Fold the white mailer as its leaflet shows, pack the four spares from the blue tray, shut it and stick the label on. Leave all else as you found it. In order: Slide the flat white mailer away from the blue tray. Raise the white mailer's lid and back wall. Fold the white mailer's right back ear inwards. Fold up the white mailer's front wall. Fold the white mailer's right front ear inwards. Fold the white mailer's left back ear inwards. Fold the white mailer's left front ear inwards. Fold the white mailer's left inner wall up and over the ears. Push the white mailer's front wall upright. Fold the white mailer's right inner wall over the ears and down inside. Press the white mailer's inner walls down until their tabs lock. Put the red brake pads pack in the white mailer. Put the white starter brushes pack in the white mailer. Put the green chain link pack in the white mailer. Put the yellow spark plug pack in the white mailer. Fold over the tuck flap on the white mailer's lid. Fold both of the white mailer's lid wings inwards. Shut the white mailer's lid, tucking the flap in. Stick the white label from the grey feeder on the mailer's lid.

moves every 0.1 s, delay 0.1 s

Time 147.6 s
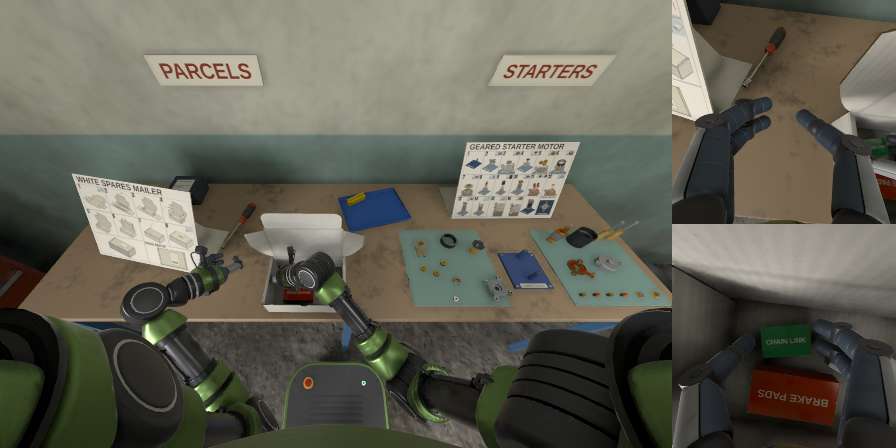C553 R459682332491591541598500520065t500458645i512540647m488541646e538660254 L411654332496563578600502503027t500523645i512479646m488478646e448660234 E500553

R503474499502500500500
R508458498503500500500
R518448497504500500500t500504500i500496500m500496500
R534450496504500500500t500512500i500488500m500488500
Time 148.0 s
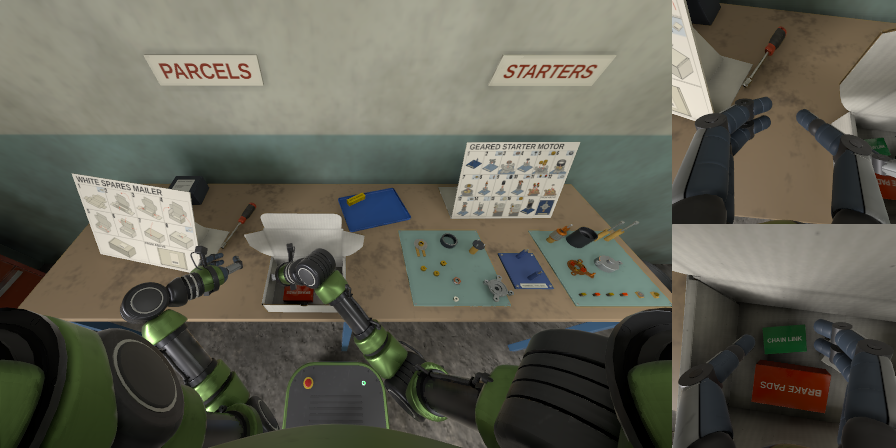C553 R459675332491590543598500520065t500458645i512540647m488541646e537660255 L411654332496563578600502503027t500523645i512479646m488478646e448660234 E500553

R549460495504500500500t500512500i500488500m500488500
R561474494504500500500t500501500i500499500m500499500
R567485493504500500500t500504499i500496499m500496500
R570491493t500504500i500496500
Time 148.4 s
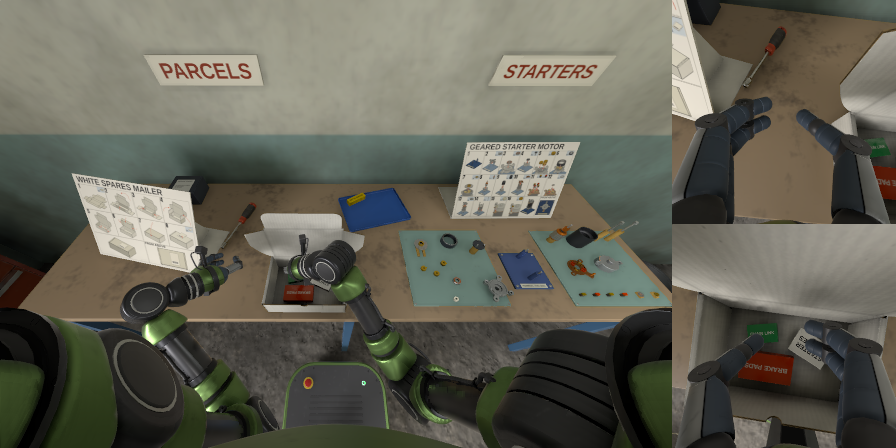C553 R473661330491588547598499521046t500468645i512531647m488532646e541660253 L411654332496563578600502503027t500523645i512479646m488478646e448660234 E500553

R571493493m500495500
R571493494499501499500t500501500i500499500m500499500
R570494494497501499500t500506499i500495499m500495499
R570494496496501499500t500500501i500499500m500498500
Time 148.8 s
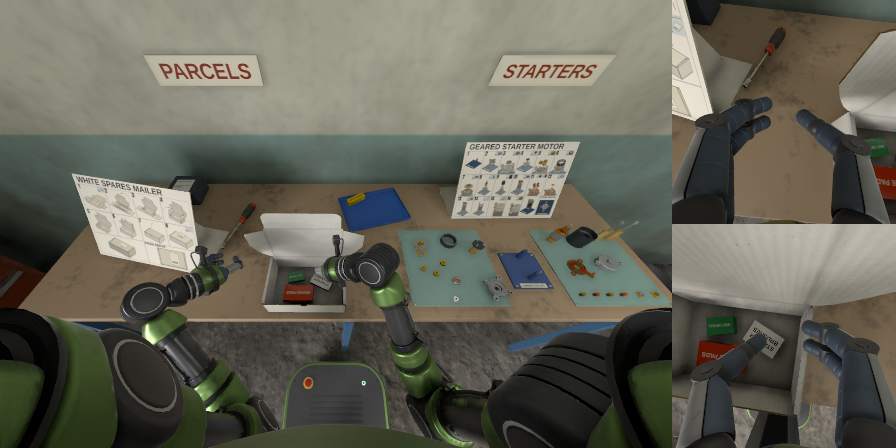C553 R495658329490587549598499521039t500472645i512528647m488529646e548661243 L411654332496563578600502503027t500523645i512479646m488478646e448660234 E500553

R570495499495502499500t500499500
R568496508494508500500
R564498519492515501500t500499500i500501500
R557501533491520502500
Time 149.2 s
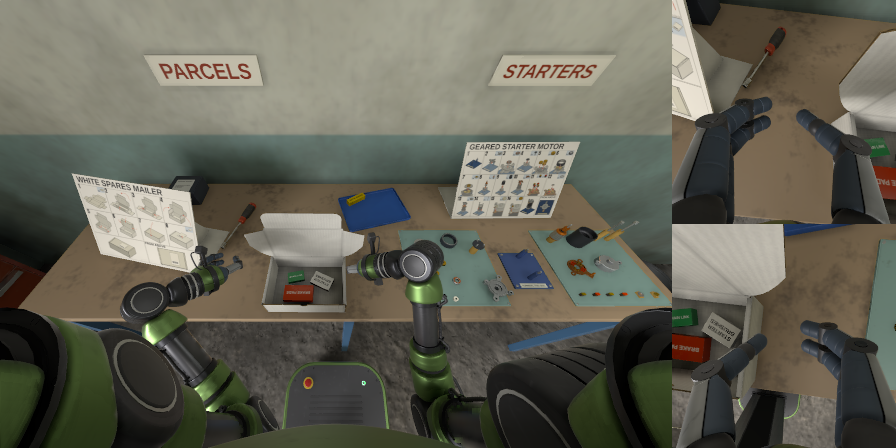C553 R518657328492589544598500518037t500472645i512526647m488527646e548661240 L411654333496563578600502503027t500523645i512479646m488478646e448660234 E500553

R549504545492522502500
R539505556493523502500
R528506562494523502500
R513505566495523502500
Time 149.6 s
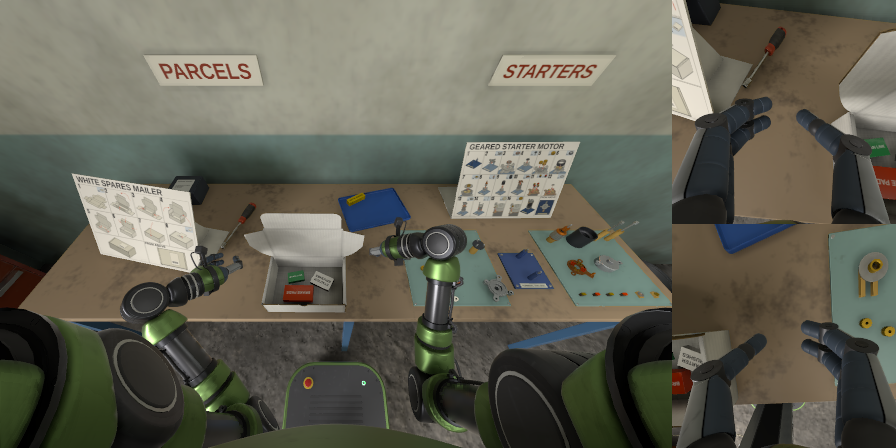C553 R535658341498593537600504495038t500472645i512527647m488527646e549661252 L411654332496563578600502503027t500523645i512479646m488478646e448660234 E500553

R500505568495524501500
R487504568496524501500
R479504567496523502500
R474503567496523502500
